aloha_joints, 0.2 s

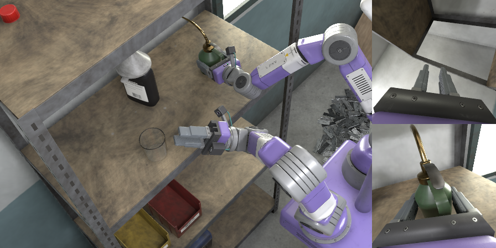R joints -24 39 6 102 -124 58 -55, 634 -26 1282, 95 -21 -24, -21 -98 0, 77. L joints 12 -1 21 144 41 -106 44, 377 340 1455, 50 75 44, 26 35 -90, 28. Torso joints 366. Camera -181 720 2419, 48 -35 -80, -70 -71 -11
[0.201, -0.015, 0.364, 2.510, 0.714, -1.858, 0.776, 0.30, -0.415, 0.686, 0.109, 1.774, -2.166, 1.018, -0.955, 0.81, 0.366]

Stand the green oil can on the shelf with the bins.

[0.201, -0.015, 0.364, 2.510, 0.714, -1.858, 0.776, 0.30, -0.416, 0.687, 0.109, 1.773, -2.164, 1.019, -0.956, 0.71, 0.366]
